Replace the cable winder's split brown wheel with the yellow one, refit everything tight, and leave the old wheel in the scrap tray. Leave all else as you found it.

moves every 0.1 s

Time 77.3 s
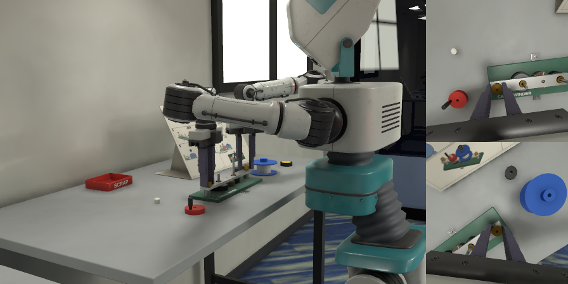C509 R528592654500600500597500525031e594519688 L494592598500600500549500587027e482523524

hold
hold
R500500500500488500500 L500500500500488500500
R500500500500467500500 L500500500500467500500
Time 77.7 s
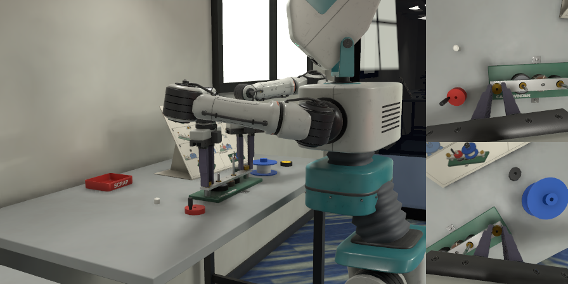C509 R527592654500600500592500539024e594519688 L494592598500600500536499593024e482523524

R500500500500453500500e501502501 L500500500500453500500e502492501
R500500500500449500500 L500500500500448500500
R500500500500449500500 L500500499500448500500
R500500500500449500500 L500500499500448500500
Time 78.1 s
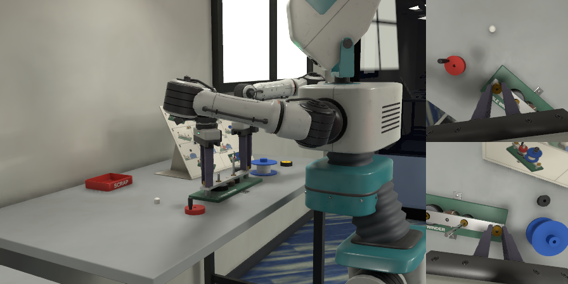C509 R527592654500600500548500588024e594521689 L494592598500600501469499595024e482521524

R500500500500448500500 L500500499500448500500
R500500500500448500500 L500500499500448500500e502492501
R500500500500448500500 L500500499500448500500
R500500500500448500500 L500500499500448500500
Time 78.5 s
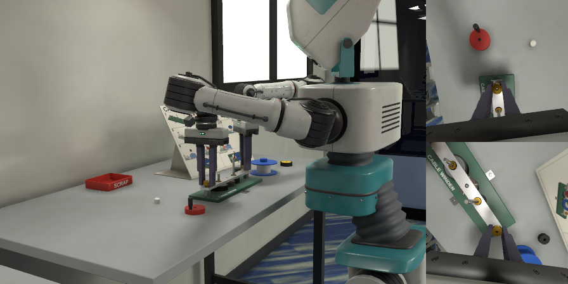C509 R527592654500600500471500596024e594524689 L494592598500600500411499545024e483518524

R500500500500449500500e501502501 L500500499500448500500
R500500500500449500500 L500500499500448500500
R500500500500448500500 L500500499500448500500
R500500500500448500500 L500500499500447500500e502493500
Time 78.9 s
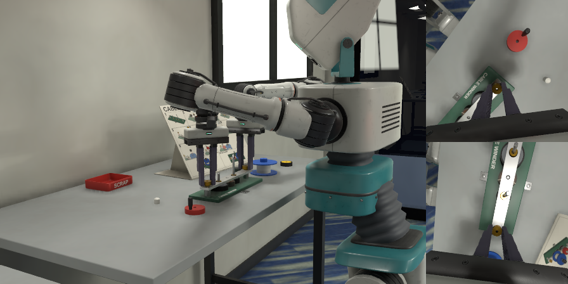C509 R527592654500600500412500547024e594525689 L494592598500600500405500468024e483516524

R500500500500448500500 L500500499500447500500
R500500500500448500500 L500500499500448500500
R500500500500449500500 L500500499500448500500e503491501
R500500500500449500500 L501500499500448500500
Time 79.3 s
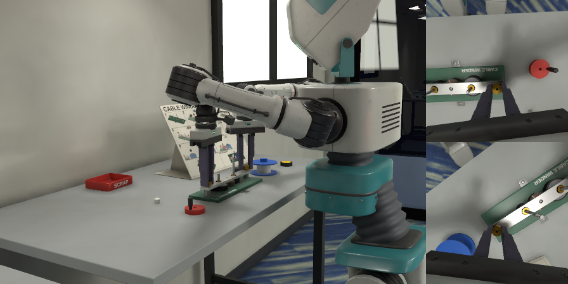C509 R528592654500600500408500461024e594527690 L494592598500600500467500406024e484513525

R500500500500448500500e500500500 L501500499500448500500
R500500500500448500500 L501500499500448500500
R500500500500448500500 L501500499500448500500
R500500500500448500500 L501500499500448500500
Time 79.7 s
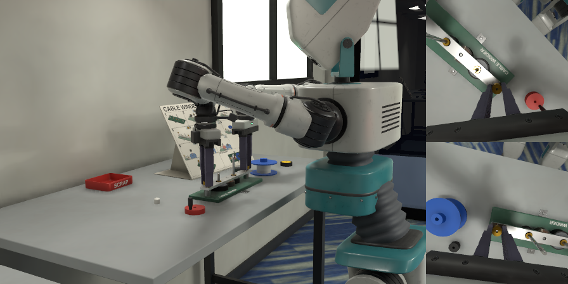C509 R528592654500600500463500407024e594528690 L494592598500600500544500410024e485510525

R500500500500448500500 L501500500500448500500e504490501
R500500500500448500500 L501500500500448500500
R500500500500460500500 L500500500500460500500
R500500500500481500500 L500500500500481500500
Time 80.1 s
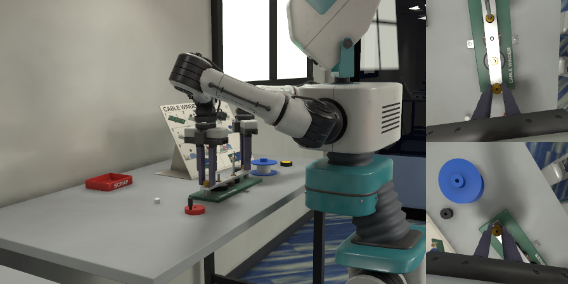C509 R528592654500600500524500403024e593530690 L494592598500600500588500453024e487507526

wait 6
R500501500
hold
hold
R500501500500500500513 L500500500500500500513
hold
hold
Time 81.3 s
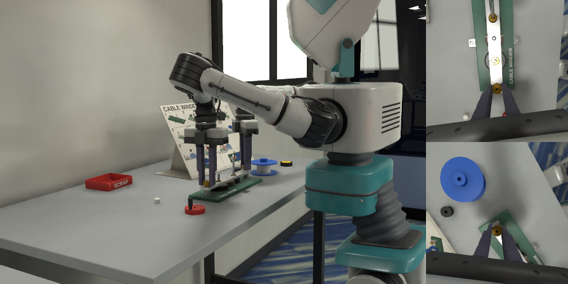C509 R528592654500600500528500404030e593530690 L494592598500600500590500456024e487506526

hold
hold
hold
R500499500500512500500 L500500500500512500500
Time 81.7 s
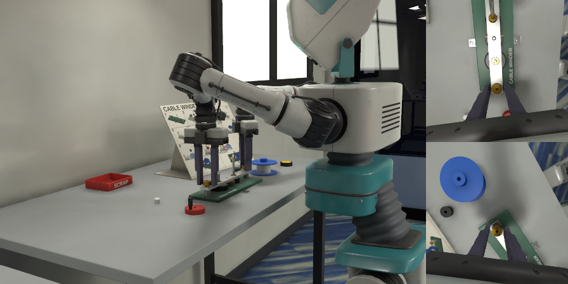C509 R528592654500600500528500404037e593530690 L494592598500600500590500456037e487506526

R500499500500533500500e501495500 L500500500500533500500
R500500500500547500500 L500501499500546500500
R500500500500550500500 L500500500500550500500
R500500500500551500500 L500500500500551500500e498505498
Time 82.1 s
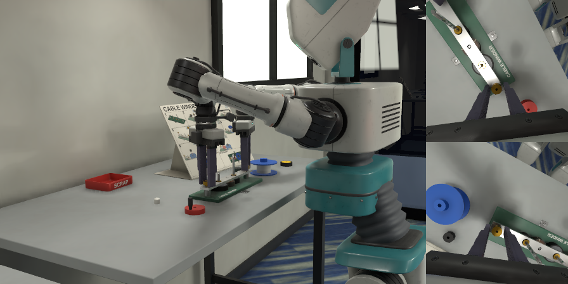C509 R528592654500600500467500406037e594529690 L494592598500600499548499412037e485510525

R500500500500552500500 L500500500500552500500
R500500500500551500500 L500500500500552500500
R500500500500551500500e500493499 L500500500500551500500
R500500500500552500500 L500500500500551500500
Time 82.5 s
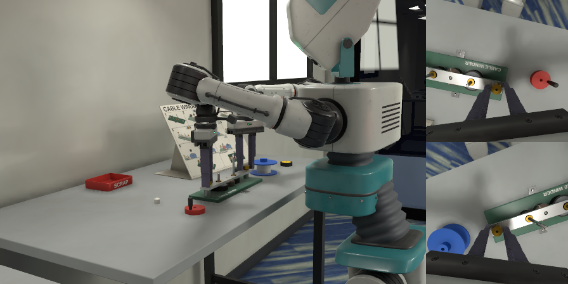C509 R528592654500600500410500456037e594527690 L494592598500600499472499404037e484513525

R500500500500551500500 L500500500500551500500
R500500500499551500500 L500500500500551500500e498505498
R500500500500552500500 L500501500500552500500
R500500500500552500500 L500500500500552500500
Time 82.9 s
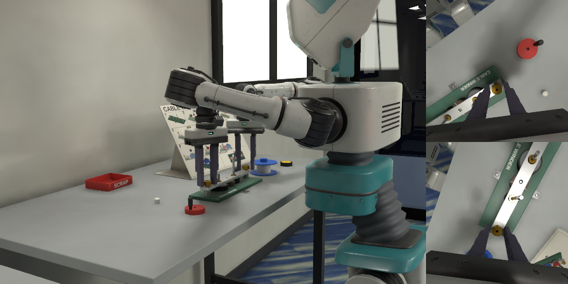C509 R528592654500600500406500533037e594525689 L494592598499600500412499452037e483515524

R500500500500551500500 L500500500500551499500
R500500500500551500500 L500500500500551499500e499504499
R500500500500551500500 L500500500500551500500
R500500500500551501500 L500500500500551500500
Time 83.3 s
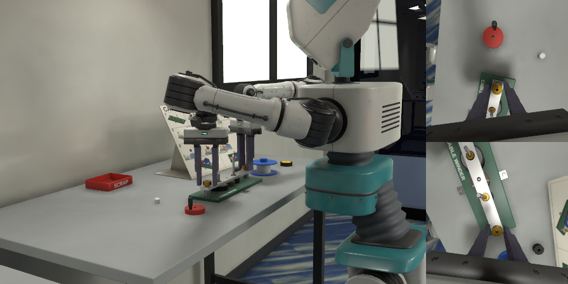C509 R528592654500600500448500585037e594524689 L494592598500600500402500518037e483518524

R500500500500551501500e501493499 L500500500500551500500
R500500500500551500500 L500500500500551500500
R500499500500552500500 L501500500500552500500
R500500500500552500500 L500501500500552500500e500502501
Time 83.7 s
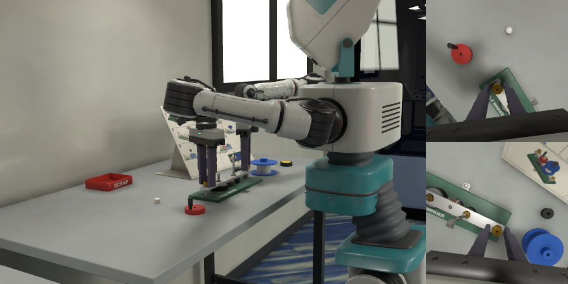C509 R528592654500600500523500597037e594522689 L494592598500600500443500582037e482521524

R500500500500551500500 L500500500500551500500
R500500500500551500500e500492498 L500499500500551500500
R500500500500551500500 L500500500500551500500
R500500500500540500500 L500501500500540500500
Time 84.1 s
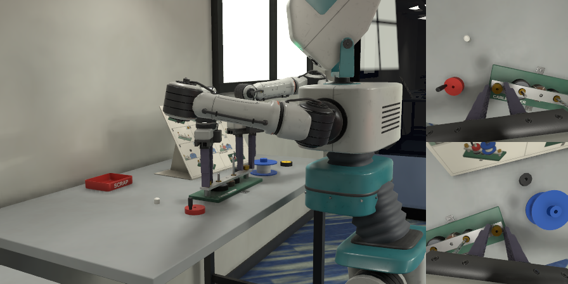C509 R528592654500600500590500544037e594519688 L494592598500600500528500596037e482522524

R500500500500519500500 L500500500500519500500
hold
hold
R500500500500500500463 L500500500500500500463
hold
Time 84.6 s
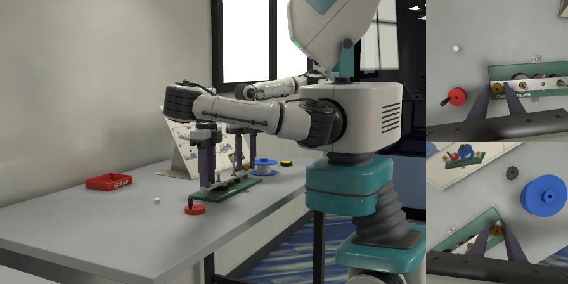C509 R528592654500600500596500527037e594519688 L494592598500600500544500590037e482523524

hold
hold
hold
hold
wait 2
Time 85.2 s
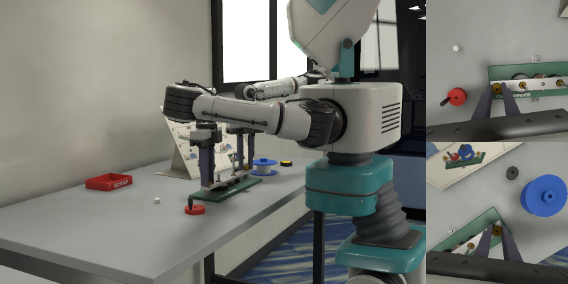C509 R528592654500600500596500527024e594519688 L494592598500600500544500590024e482523524

R500500500500488500500 L499500500500488500500
R500500500500467500500 L499500500500467500500
R500500500500453500500 L499500500500453500500e501494500
R500500500500449500500 L499500500500449500500
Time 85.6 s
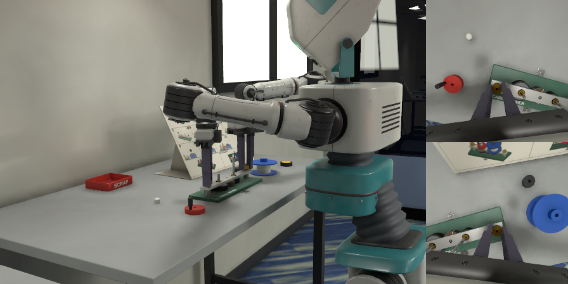C509 R528592654500600500576500565024e594520689 L494592598500600500503500600024e482522524

R500500500500449500500 L499500500500448500500
R500500500500449500500 L499500499500448500500e501495499
R500500500500449500500 L499500499500448500500
R500500500500449500500 L500500499500448500500
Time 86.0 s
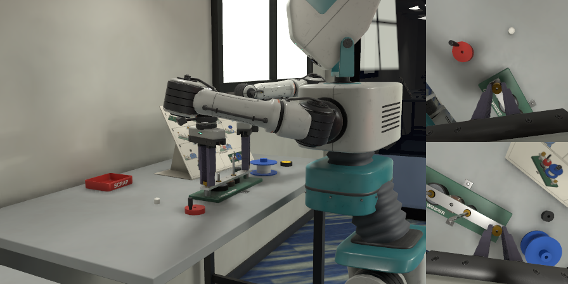C509 R528592654500600500508500600024e594523689 L494592598500600500432500573024e482520524

R500500500500448500500 L500500499500448500500e502493500
R500500500500448500500e500501500 L500500499500448500500
R500500500500449500500 L500500499500448500500
R500500500500449500500 L500500499500448500500
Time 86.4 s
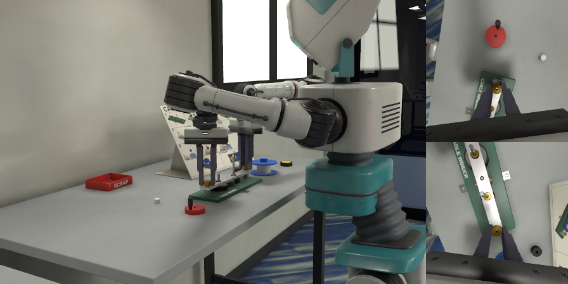C509 R528592654500600500435500576024e594524689 L494592598500600500400500503024e483517524

R500500500500448500500 L500500499500448500500
R500500500500448500500 L500500499500448500500e502492499
R500500500500449500500 L501500499500448500500
R500500500500449500500 L501500499500448500500
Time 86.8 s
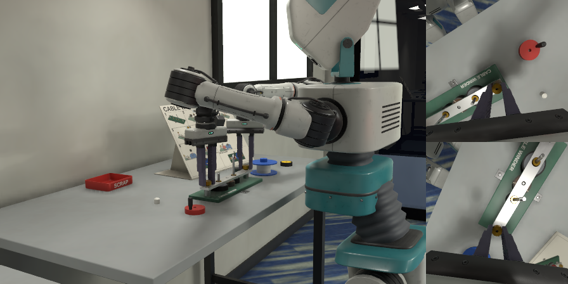C509 R528592654500600500400500508024e594526690 L494592598500600500427500431024e484515525

R500500500500449500500 L501500499500448500500
R500500500500449500500e500501500 L501500499500448500500e503491500
R500500500500448500500 L501500499500448500500
R500500500500448500500 L501500499500448500500
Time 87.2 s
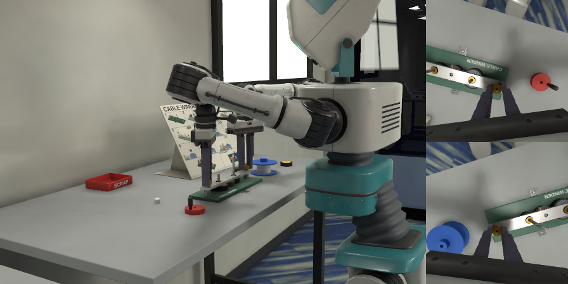C509 R527592654500600500418500443024e593528690 L494592598500600500488500401024e485512525

R500500500500449500500 L501500499500448500500
R500500500500449500500 L501500500500448500500e504490501
R500500500500448500500 L501500500500448500500
R500500500500448500500 L501500500500449500500
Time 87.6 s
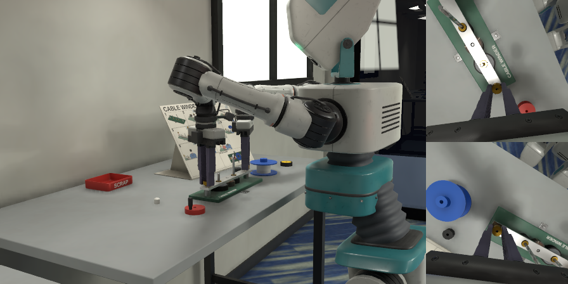C509 R527592654500600500492500400024e593530690 L494592598500600500570500428024e486508525

R500500500500460500500e500500500 L501500500500461500500
R500500500500481500500 L501500500500481500500
hold
hold
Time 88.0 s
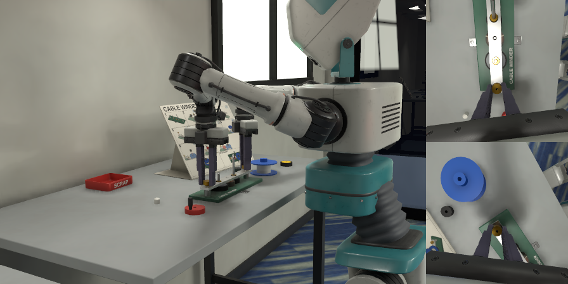C509 R527592654500600500528500404024e593530690 L494591598500600500591500458024e487506526

R500500500500501500513 L501500500500501500513
hold
hold
hold
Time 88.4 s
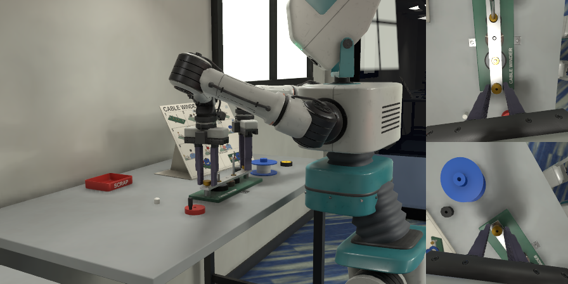C509 R527592654500600500527500404037e593530690 L494592598500600500591500457037e487506526

R500500500500503500500 L499500500500504500500
R500500500500521500500 L499500500500522500500
R500500500500541500500 L500500500500541500500
R500500500500550500500 L500500500500549500500
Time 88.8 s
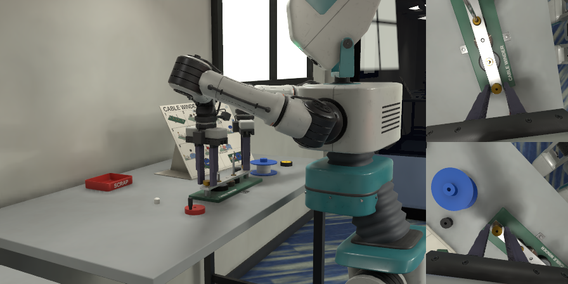C509 R527592654500600500505500400037e593529690 L494592598500600500578500438037e486508525

R500500500500551500500e501495500 L500500500500551500500e498505499
R500500500500551500500 L500500500500552500500
R501500500500552500500 L500500500500552500500
R501500500500552500500 L500500500500551500500
